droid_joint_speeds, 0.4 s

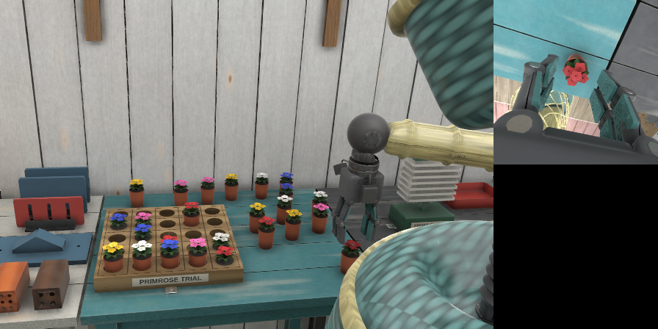R joints 120 80 71 131 100 95 -104, 518 -383 958, 1 0 -100, -43 -90 0, 56. Torso joints 543. Base. Camera -78 382 1475, 74 -56 -37, -59 -81 5

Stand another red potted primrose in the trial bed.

[-0.12, 0.02, -0.14, 0.04, -0.19, -0.18, -0.02, 0.59, 0.001, 0.000, 0.000, 0.000]
